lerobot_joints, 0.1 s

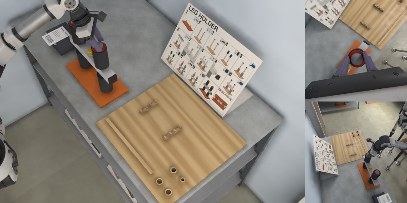R joints -70 94 67 84 78 95 26, 774 220 1085, 24 -24 -94, -70 -72 0, 41. Torso joints 632. Camera 324 -583 2039, 37 41 -83, 74 -67 0
{"j1.pos": -70.2, "j2.pos": 94.3, "j3.pos": 67.1, "j4.pos": 84.2, "j5.pos": 78.4, "j6.pos": 95.5, "j7.pos": 26.4, "grip.pos": 37, "t1.pos": 631.8}

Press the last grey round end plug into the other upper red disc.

{"j1.pos": -70.2, "j2.pos": 94.2, "j3.pos": 67.2, "j4.pos": 84.1, "j5.pos": 78.4, "j6.pos": 95.5, "j7.pos": 26.5, "grip.pos": 41, "t1.pos": 631.8}
